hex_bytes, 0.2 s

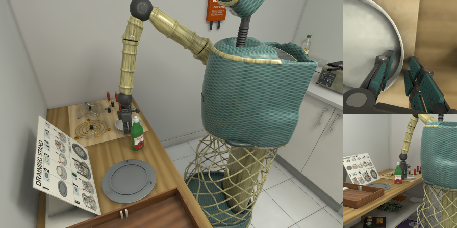R -258 813 1051, -1 100 0, 17 0 -98, 30. Base. Camera 845, 1 55 84, 100 -2 0

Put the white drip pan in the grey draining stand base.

7FC7FF805800800800FED800800800
